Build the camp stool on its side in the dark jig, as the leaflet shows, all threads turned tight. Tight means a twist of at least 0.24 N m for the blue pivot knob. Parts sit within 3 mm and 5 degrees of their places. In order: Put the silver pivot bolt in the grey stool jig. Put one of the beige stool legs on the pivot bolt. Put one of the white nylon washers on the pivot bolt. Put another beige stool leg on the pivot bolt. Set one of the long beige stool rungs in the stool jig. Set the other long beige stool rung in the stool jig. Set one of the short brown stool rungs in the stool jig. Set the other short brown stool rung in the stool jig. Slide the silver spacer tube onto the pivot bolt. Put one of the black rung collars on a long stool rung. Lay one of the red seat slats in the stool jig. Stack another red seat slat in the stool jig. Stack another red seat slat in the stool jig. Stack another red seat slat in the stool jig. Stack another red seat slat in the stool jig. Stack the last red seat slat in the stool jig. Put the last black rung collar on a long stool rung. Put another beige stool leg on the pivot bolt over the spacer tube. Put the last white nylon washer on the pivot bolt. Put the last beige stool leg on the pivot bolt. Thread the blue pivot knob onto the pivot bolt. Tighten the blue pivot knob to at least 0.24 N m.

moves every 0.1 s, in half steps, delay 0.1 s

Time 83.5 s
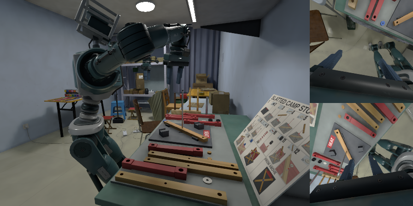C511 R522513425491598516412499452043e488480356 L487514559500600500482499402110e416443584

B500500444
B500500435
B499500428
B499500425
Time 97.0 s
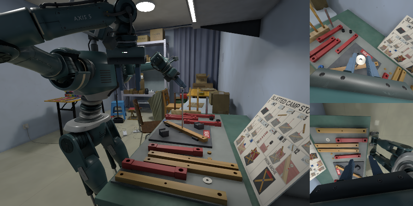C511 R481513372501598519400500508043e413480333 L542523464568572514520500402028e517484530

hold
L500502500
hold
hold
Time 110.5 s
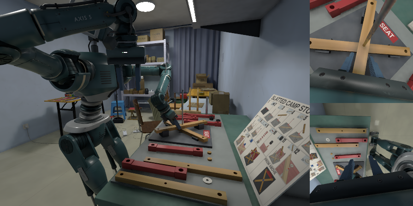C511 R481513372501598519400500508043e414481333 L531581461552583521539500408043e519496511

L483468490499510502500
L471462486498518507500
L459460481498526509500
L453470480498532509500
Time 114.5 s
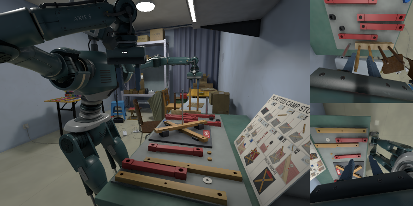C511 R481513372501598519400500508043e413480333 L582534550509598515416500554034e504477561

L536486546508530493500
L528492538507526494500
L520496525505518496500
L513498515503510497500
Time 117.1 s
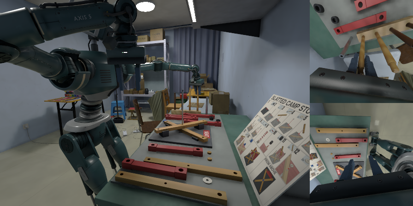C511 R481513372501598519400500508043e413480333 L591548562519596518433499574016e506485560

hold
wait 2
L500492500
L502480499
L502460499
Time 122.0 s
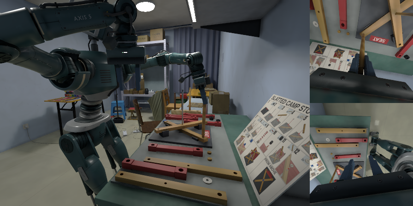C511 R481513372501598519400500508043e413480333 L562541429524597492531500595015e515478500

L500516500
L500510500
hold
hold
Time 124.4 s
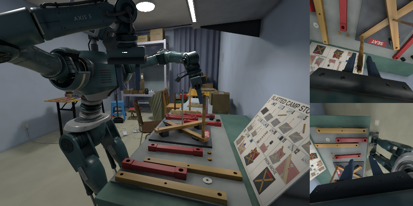C511 R481513372501598519400500508043e413480333 L556539431524597493527500596034e515474504

L458474562502476506500
L481474578500474506500
L503476595500474506500
L516482604500474506500
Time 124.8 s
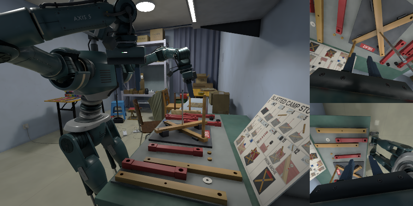C511 R481513372501598519400500508043e413480333 L548533443522598498510500600035e514468516

L523490608502472506500
L525496607502472506500e486498575
L524500605500474506500e482500574
L523500608500474506500
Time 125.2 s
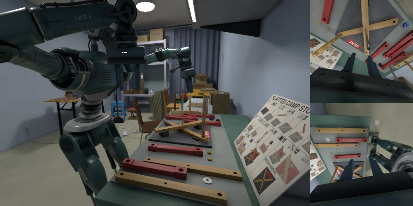C511 R481513372501598519400500508043e413480333 L552530466518598502490500599035e512467533

L523500608500472506500
L525500607499472504500
L524500605499474504500
L523500606500474506500
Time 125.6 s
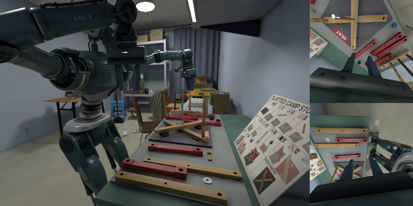C511 R481513372501598519400500508043e413480333 L557530489513599504470500595035e508469549

L523500606497472505500e473510552
L525500607497472505500e472510548
L524500605497474505500e476512540
L524502605499474504500
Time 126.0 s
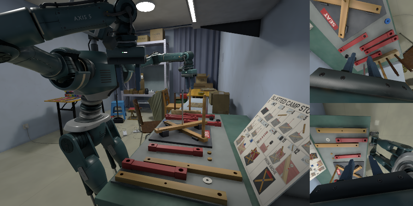C511 R481513372501598519400500508043e413480333 L562530511508600504451500587035e502472560

L524500605499472504500
L524500605497472505500
L524500603497474503500
L524500605497474503500
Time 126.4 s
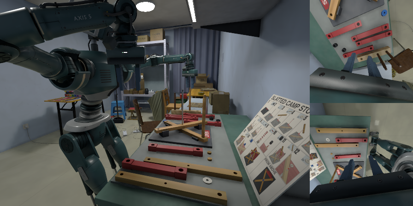C511 R481513372501598519400500508043e413480333 L567530534504600504435499576035e498475567

L524500603497474503500
L522502596497474503500
L518504582499478502500e507502494
L515504566498484501500e510498491
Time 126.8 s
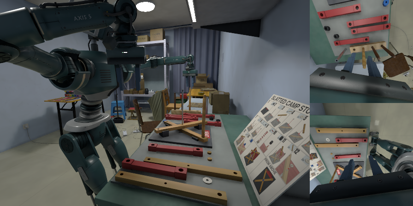C511 R481513372501598519400500508043e413480333 L572530556501600502422500562035e498478569

L512504542500490500500
L508506527500492500500
L503504512
hold
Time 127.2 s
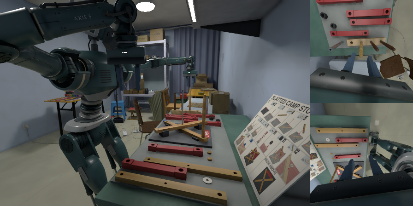C511 R481513372501598519400500508043e413480333 L574531566500600501416499555035e499478567

hold
hold
hold
L500506500
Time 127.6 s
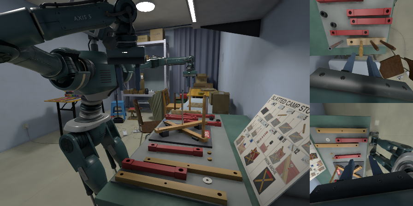C511 R481513372501598519400500508043e413480333 L574531567500600501416499554035e499478567

L500514500
L501526498
L501536498
L500548500
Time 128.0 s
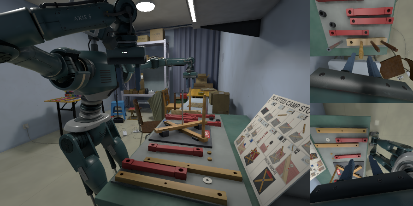C511 R481513372501598519400500508043e413480333 L575535566500600501416499554035e499479567

L501552502
L500548500
L500536500
L500524500
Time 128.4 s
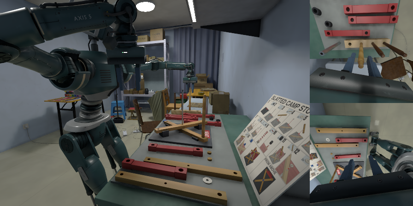C511 R481513372501598519400500508043e413480333 L574545566500600501416499554035e500483568

L500514500
L502506499
hold
hold
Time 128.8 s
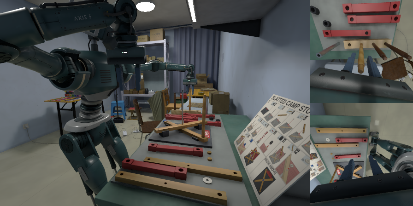C511 R481513372501598519400500508043e413480333 L574548567500600501416499554035e500484568

L500500500500500500465
hold
hold
hold
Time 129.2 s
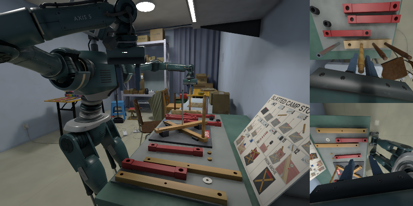C511 R481513372501598519400500508043e413480333 L575548567500600501416499554018e500484568

hold
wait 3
L500492500
L500480500
L500458500
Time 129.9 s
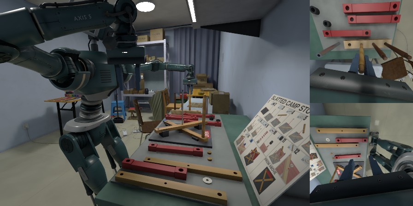C511 R481513372501598519400500508043e413480333 L574548567500600501416499554014e500484568

L498442501
L494432495
L488434487500502500500
L477454471500504500500
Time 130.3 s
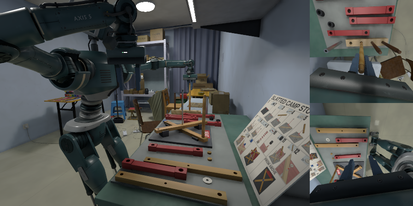C511 R481513372501598519400500508043e413480333 L574537566500600501416500554014e499481568

L464476456500504500500
L449494438500506500500e466494533
L438502424498508501500
L430506416499510502500
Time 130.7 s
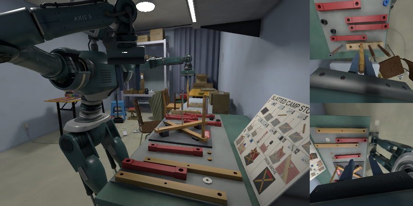C511 R481513372501598519400499508043e413480333 L567530557501600501418500557014e493478573

L429508414499510502500
L429508412501510502500
L429508414501510502500
L429508412498510501500e493496504
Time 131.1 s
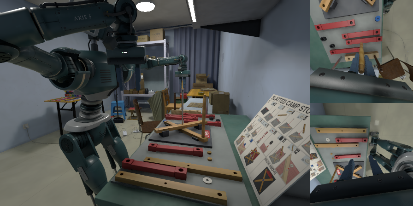C511 R481513372501598519400499508043e413480333 L552531539500600501422500563014e488480578

L431508412498510501500
L431506412498510501500
L431506414499510502500
L431508414499510502500
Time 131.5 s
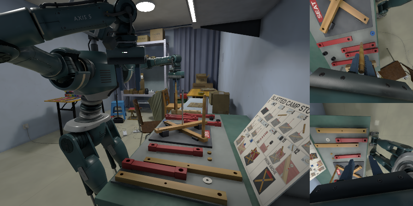C511 R481513372501598519400500508043e413480333 L538533521500600500427500568014e488479578

L437508418501508502500e525476472
L444508431500508500500e523476472
L455508444500506500500e520480475
L470508463498504501500
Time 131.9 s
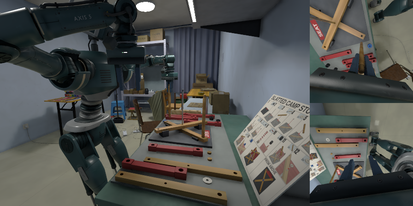C511 R481513372501598519400500508043e413480333 L524534504500600501432499573014e493475572

L483508478
hold
L497500497
hold
